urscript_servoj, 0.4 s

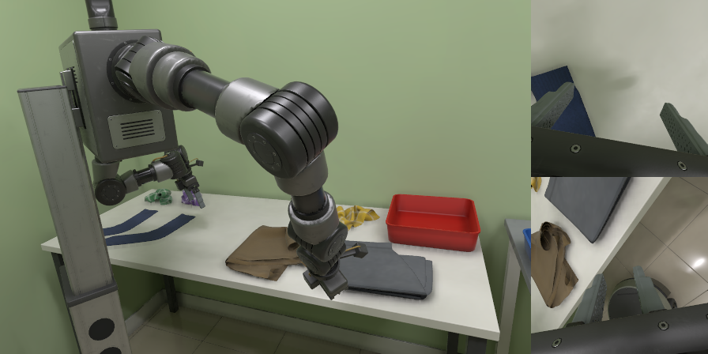R joints 40 78 -104 102 3 3 -74, 354 -432 118, 43 45 -78, 0 -87 -50, 35. L joints -12 7 -4 119 67 -95 -60, 342 345 114, 25 0 -97, 0 -100 0, 110. Torso joints 931. Base. Camera -146 -1017 636, 50 82 -30, 84 -54 -8
servoj([0.6969, 1.3552, -1.8168, 1.7823, 0.0607, 0.0443, -1.2996]) # right
rq_move(174) # right
servoj([-0.2047, 0.1261, -0.0705, 2.0776, 1.1713, -1.6628, -1.0499]) # left
rq_move(0) # left
set_torso([0.931])
set_base([0.000, 0.000, 0.0000])

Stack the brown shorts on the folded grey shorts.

servoj([0.6995, 1.3551, -1.8154, 1.7867, 0.0564, 0.0390, -1.2986]) # right
servoj([-0.2038, 0.1173, -0.0598, 2.0743, 1.1744, -1.6601, -1.0662]) # left
set_base([0.000, 0.000, -0.1021])
